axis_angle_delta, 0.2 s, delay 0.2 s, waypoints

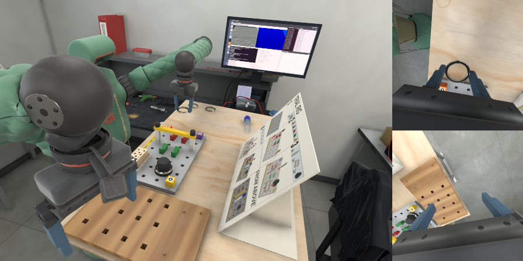R 628 -686 1275, 0 0 -100, -31 -95 0, 110. L 549 -26 1165, 0 1 -100, 100 -5 0, 57. Base. Camera 817 -861 1581, -20 83 -52, 96 27 6

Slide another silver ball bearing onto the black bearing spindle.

right position: 0.0 0.0 0.0; rotation: 0.47 -0.68 0.56 0.3
left position: 1.4 -10.0 1.8; rotation: -0.77 0.20 -0.60 0.5; gripper: 4.6
base: 0.0 0.0 0.0
